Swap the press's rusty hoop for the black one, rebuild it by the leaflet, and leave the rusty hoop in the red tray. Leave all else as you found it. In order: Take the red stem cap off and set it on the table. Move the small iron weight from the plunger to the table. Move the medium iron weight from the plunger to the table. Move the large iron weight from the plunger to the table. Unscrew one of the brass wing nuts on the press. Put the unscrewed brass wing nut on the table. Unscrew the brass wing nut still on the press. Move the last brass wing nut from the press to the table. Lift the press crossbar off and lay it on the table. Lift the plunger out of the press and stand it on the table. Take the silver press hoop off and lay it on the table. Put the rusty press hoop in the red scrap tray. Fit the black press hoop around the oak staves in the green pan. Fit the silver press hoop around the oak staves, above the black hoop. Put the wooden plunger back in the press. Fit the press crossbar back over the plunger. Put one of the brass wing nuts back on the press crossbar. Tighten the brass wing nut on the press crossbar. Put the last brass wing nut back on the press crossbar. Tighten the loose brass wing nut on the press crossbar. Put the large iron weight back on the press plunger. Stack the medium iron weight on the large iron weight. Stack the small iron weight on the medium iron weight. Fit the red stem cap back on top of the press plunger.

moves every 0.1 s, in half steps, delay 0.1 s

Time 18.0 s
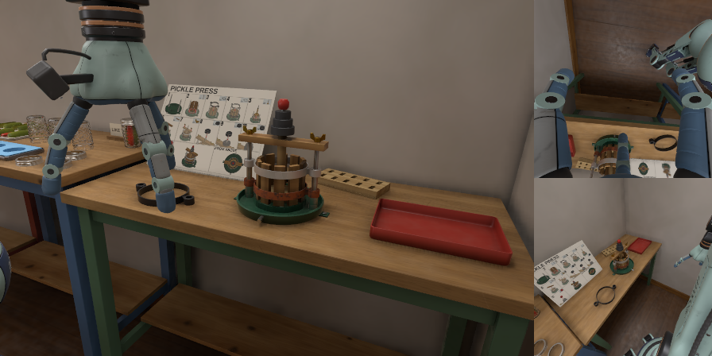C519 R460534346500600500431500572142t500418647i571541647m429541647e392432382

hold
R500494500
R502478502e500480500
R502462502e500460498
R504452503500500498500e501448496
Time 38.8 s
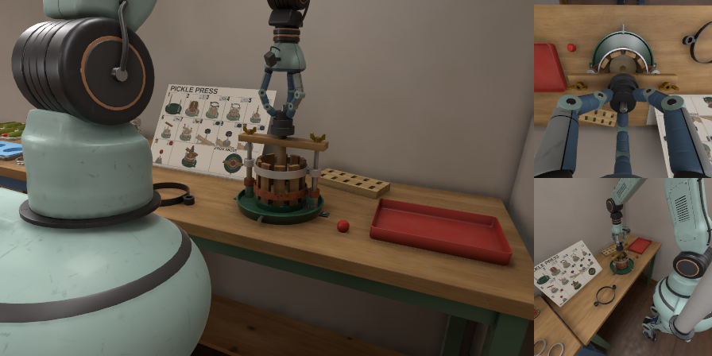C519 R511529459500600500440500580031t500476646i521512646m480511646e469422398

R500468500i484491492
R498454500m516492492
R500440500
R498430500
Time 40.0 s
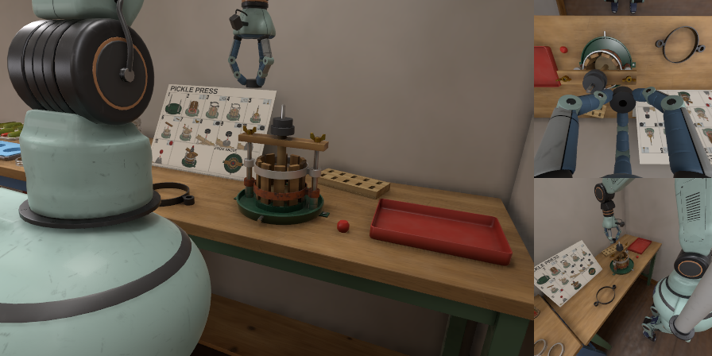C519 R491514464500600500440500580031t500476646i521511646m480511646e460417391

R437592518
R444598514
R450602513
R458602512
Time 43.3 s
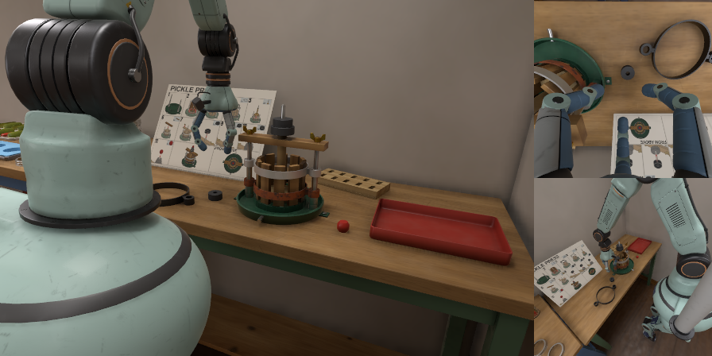C519 R472551469500600501440499580062t500461646i534520647m466520646e459428412

R548400486
R556406486
R565412483
R573416482
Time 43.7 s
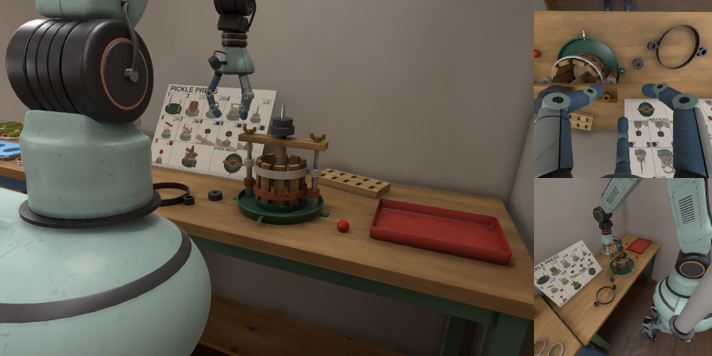C519 R483529466500600501440499580062t500461646i534520647m466520646e459420399

R582426479
R586440475
R586466475
R577496480
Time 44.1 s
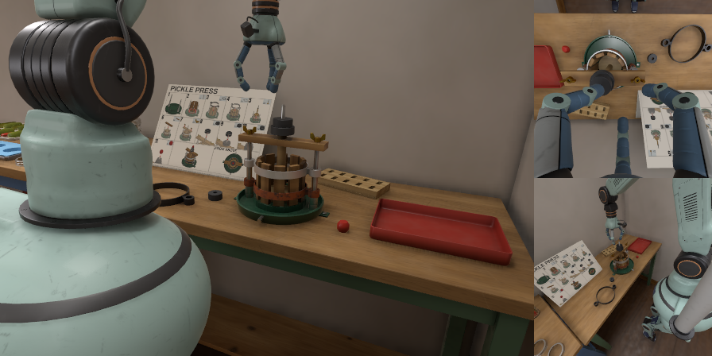C519 R501514461499600501440499580062t500461646i534520647m466520646e462418392

R552528487
R525548493
R508558497
R502558500
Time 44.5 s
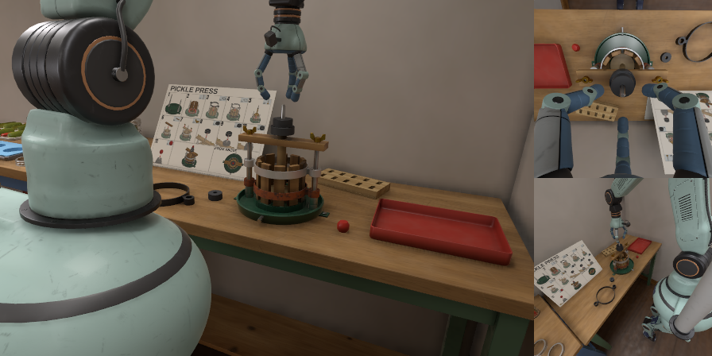C519 R510521459499600500440500580062t500461646i534520647m466520646e467420395

R500550500
R500538500
R498530500
R498524500
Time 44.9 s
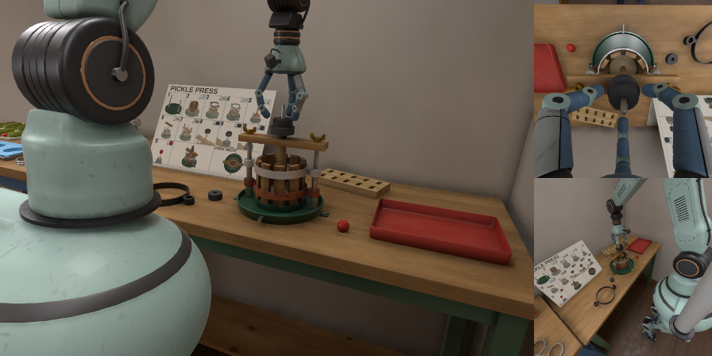C519 R511531458500600500440500580062t500461646i534520647m466520646e470422398

R500514500
hold
R500500500
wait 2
Rt500504500i496498500m504498500
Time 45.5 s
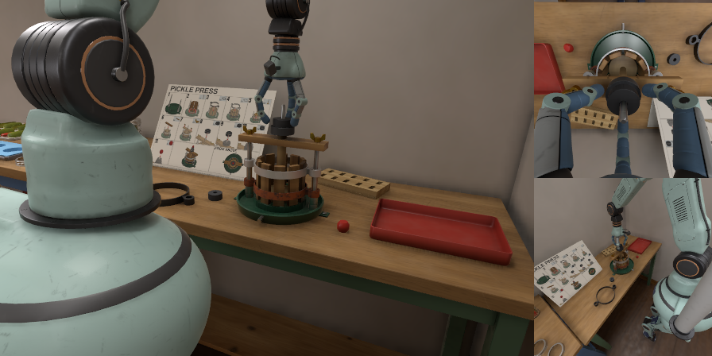C519 R510534459500600500440500580062t500461646i534520647m466520646e470423400

R500500502
Ri496498500m504498500
Rt500504501i496498500m504498500
Ri496498500m504498500
Rt500504500i496497500m504498500
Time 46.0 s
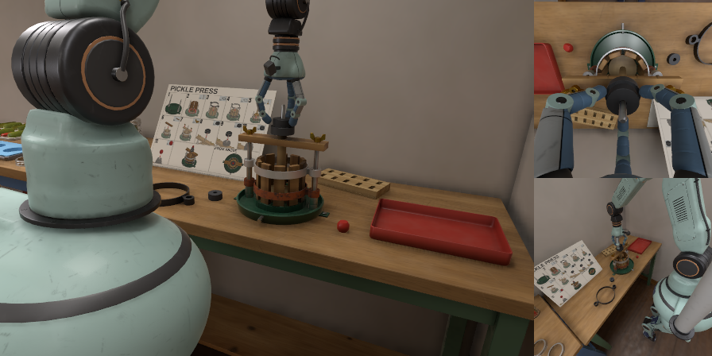C519 R510534459500600500440500580053t500465646i530517646m470517646e470423400

Rt500505500i496497500m504497500
Rt500505500i496497500m504497500
Rt500505500i496498500m504497500
Rt500503499i496498499m504498499
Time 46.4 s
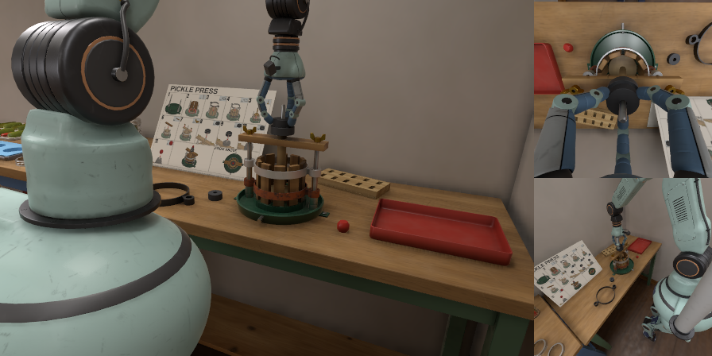C519 R510534459500600500440500580043t500471647i526515647m474515647e470423400

Rt500508497i490494496m510494496
Rt500512495i484491493m516491493
R500498500t500513495i483490493m516490493
R500484500m516491493
R500468500
R500454500
R500440500
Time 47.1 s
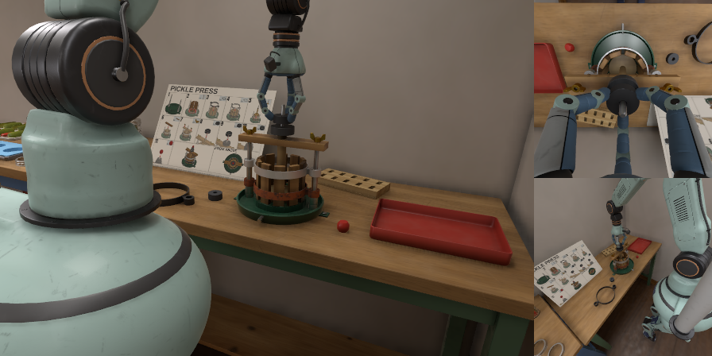C519 R510531459500600500440500580040t500472646i524514646m476514646e470422399

R500436500
R500436500
R506442501
R516452502500496500500
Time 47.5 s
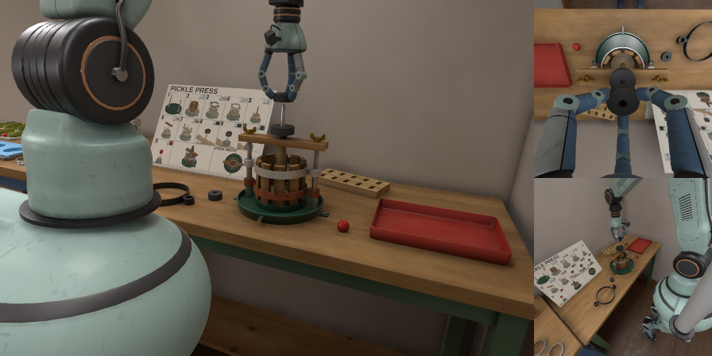C519 R510518459500600500440500580040t500472646i524514646m476514646e467420394

R535484509500492500500
R555518514500488500500
R569550515500484500500
R574570516500478500500
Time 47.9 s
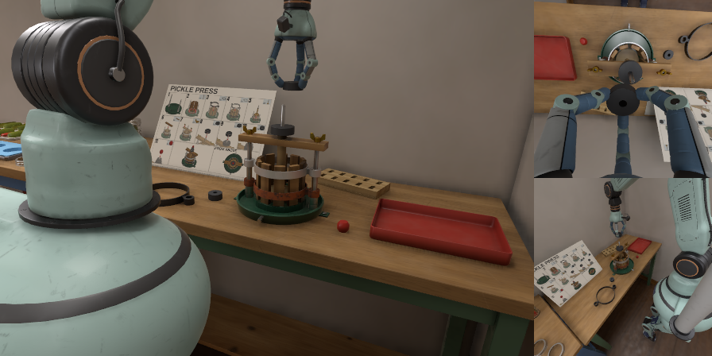C519 R518514461500600500436500577040t500472646i524514646m476514646e470421396

R574584516500474498500
R571588516500470498500
R567590515502468498500
R563592515502470498500
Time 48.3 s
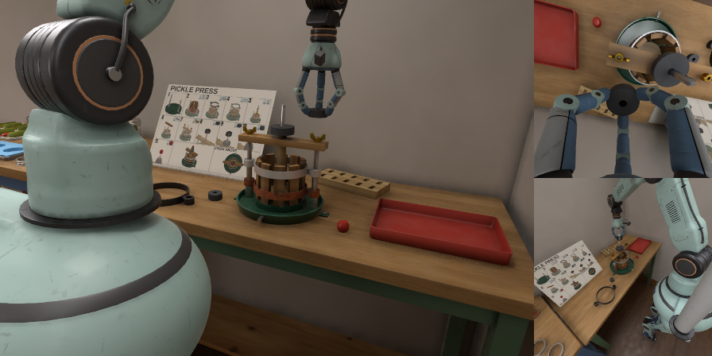C519 R534531464500600499423500563040t500472646i524514646m476514646e482431406

R559596514500470498500
R557598514500470498500
R551600513502470500500
R545604510502472500500
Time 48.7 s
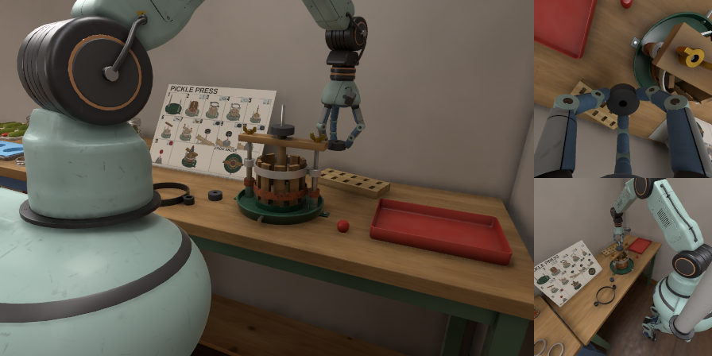C519 R547551467500600499410500544040t500472646i524514646m476514646e495445415

R537606507500476498500
R529604506500480498500
R516590504502486498500i485490492
R506572503502492498500
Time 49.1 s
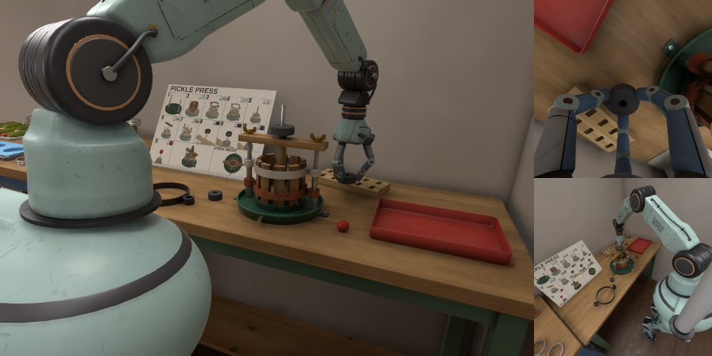C519 R555574469499600499404500527040t500472646i524514646m476514646e504462421

R500548502
R498530500t500509496i488492495m512493495
R498514500t500503499i496497499m504498499
R500504500t500499500i501501500m499501500
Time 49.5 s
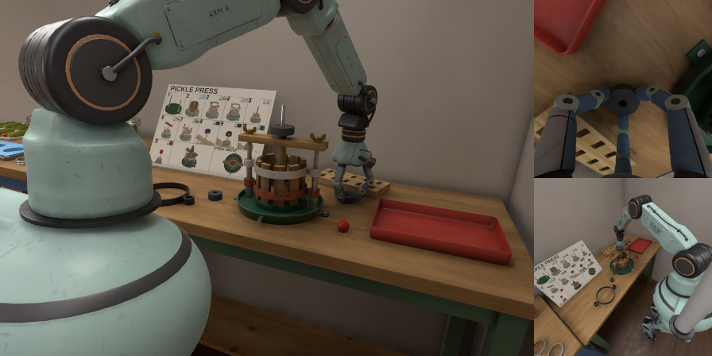C519 R556586470500600500403500523040t500472646i524514646m476514646e507470423

Rt500497500i503502500m497502500
Rt500495500i504503500m496503500
Rt500492500i507504500m493504500
Rt500494500i505503500m495503500
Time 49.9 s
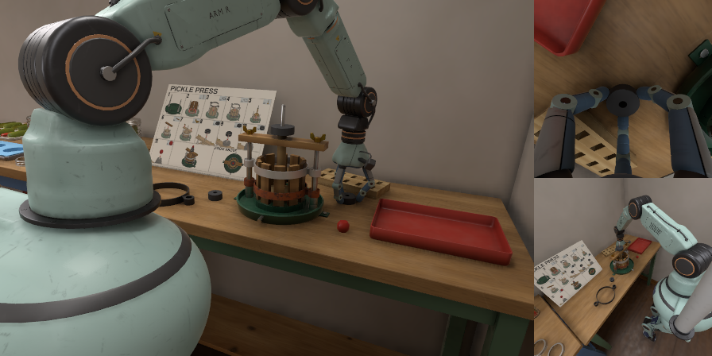C519 R556586470500600500403500523047t500468646i527516646m473516646e507470423

Rt500497500m497501500
hold
hold
R500486500t500493500i506503500m494503500
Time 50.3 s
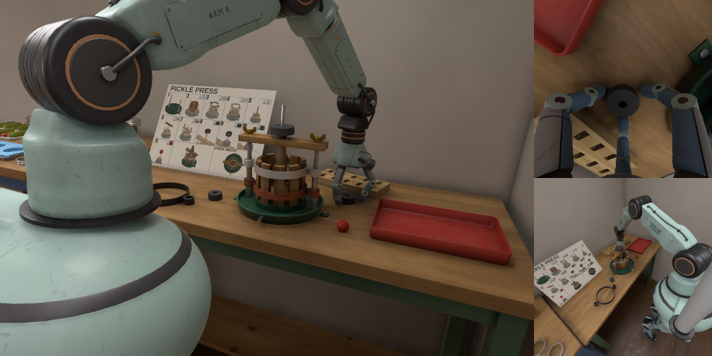C519 R556586470500600500403500523058t500463646i532519646m468518646e507470423

R500470500
R500454500
R500442500500502500500m497502500
R498420500500508500500
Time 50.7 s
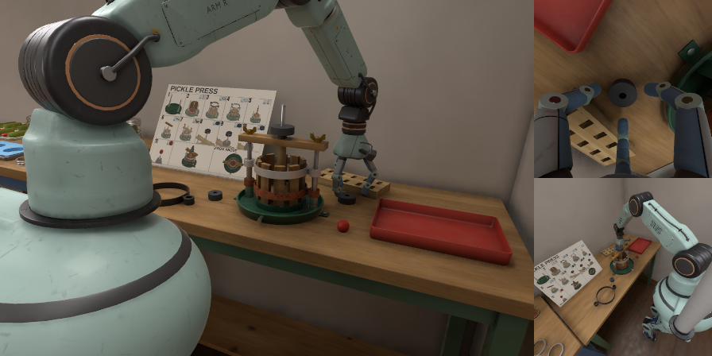C519 R556579470500600500403500524070t500456646i537521646m463521646e506466422

R492406497498514500500
R484396496498520502500
R476394497500524502500
R469396494500526500500
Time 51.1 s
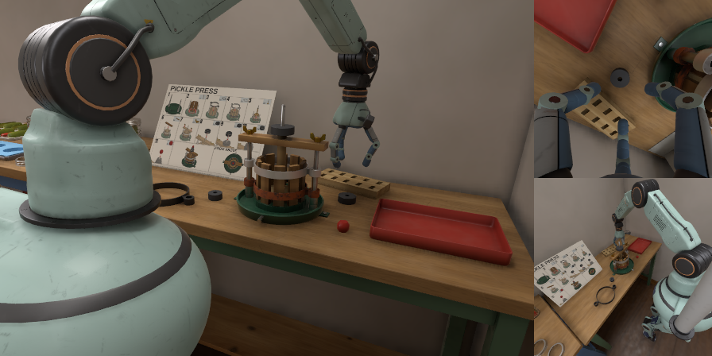C519 R554558469500600500406500535071t500456646i537521646m462522646e501454418

R461402491500528500500
R451406489500530502500
R443410488500530502500
R435416485498530502500
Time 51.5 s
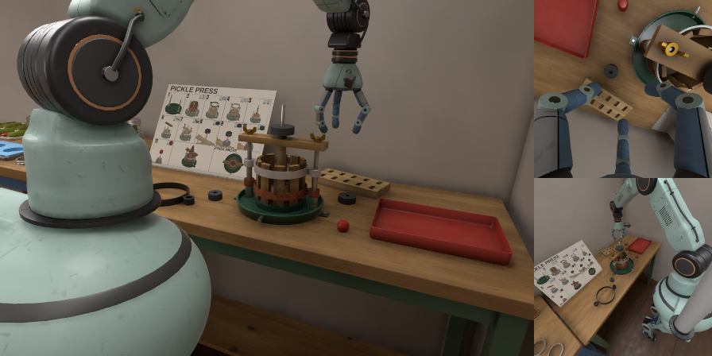C519 R544537467501600501416500555072t500456646i537521646m462522646e491440411

R426422484498530502500
R420432481500528502500
R412442480500526502500
R410458480500524500500
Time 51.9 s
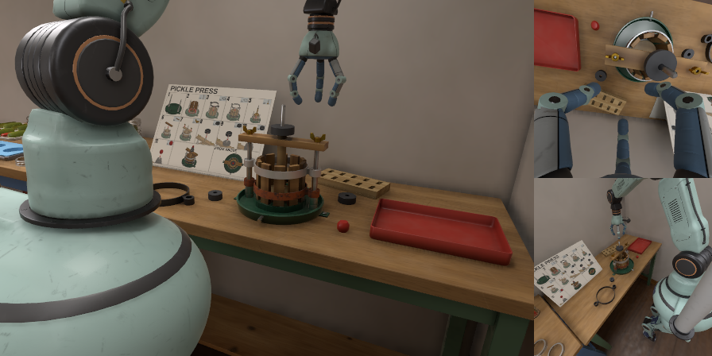C519 R528521463501600501430500572072t500456646i537521646m462522646e478427402

R412476480498520500500
R435504485498512502500
R463528493500506502500
R486546498500504502500
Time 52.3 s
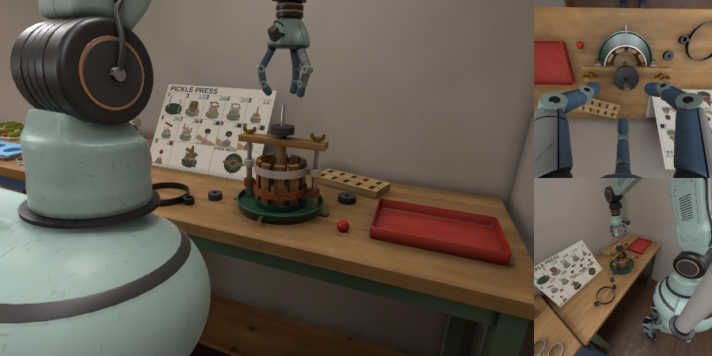C519 R511518459501600500440500580072t500456646i537522646m462522646e467420394

R496554499
R500558500
R502554500
R500546500
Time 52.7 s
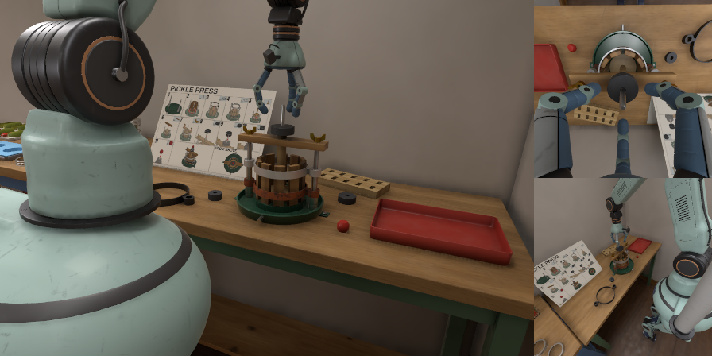C519 R510530459500600500441500581072t500456646i537522646m462522646e469422397

R500536500
R500528500
R500522500
R500512500
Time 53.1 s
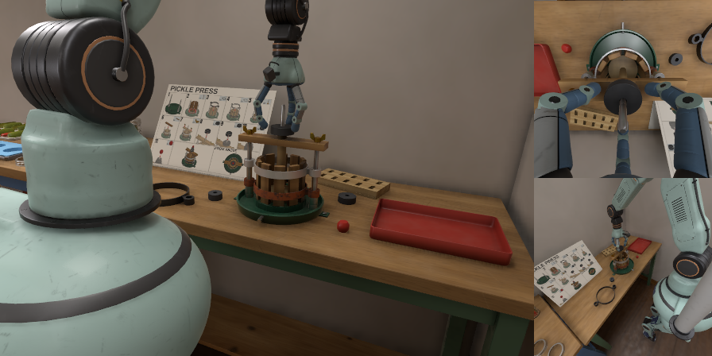C519 R510537459500600500441500581072t500456646i537522646m462522646e471424401

hold
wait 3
Rt500505500i496498500m504498500
R502500502
Rm504498500
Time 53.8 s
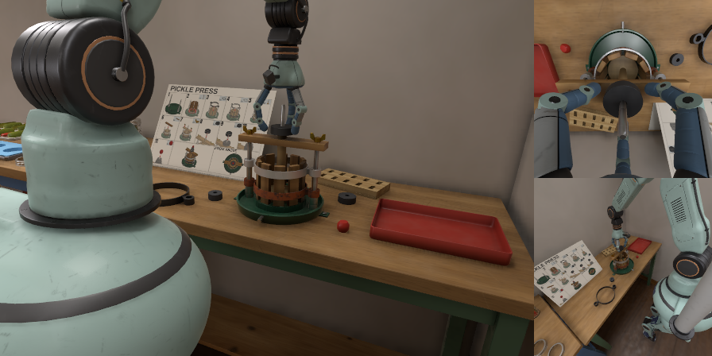C519 R510538459500600500441500581070t500457646i537521646m462522646e472424401

Rt500505500i496498500m504498500
Rt500505500i496498500m504497500
Ri496498500m504497500
Rt500505500i496498500m504497500
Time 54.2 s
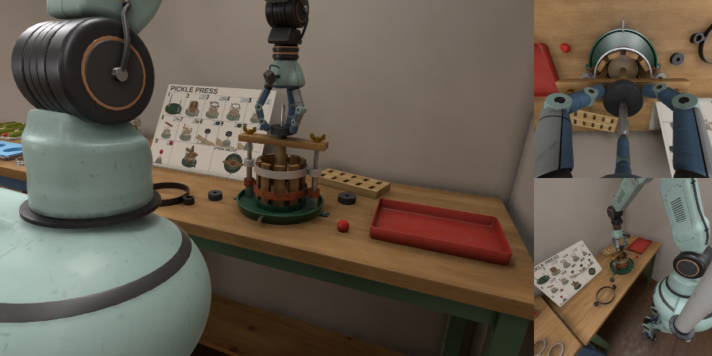C519 R511538459500600500441500581059t500463646i532519646m467519646e472425402

Rt500505500i496498500m504498500
Rt500499500i501500500m504498500
Rt500502499i497497499m504498499
Rt500508498i490494497m510494497
Rt500514496i483490494m515491494
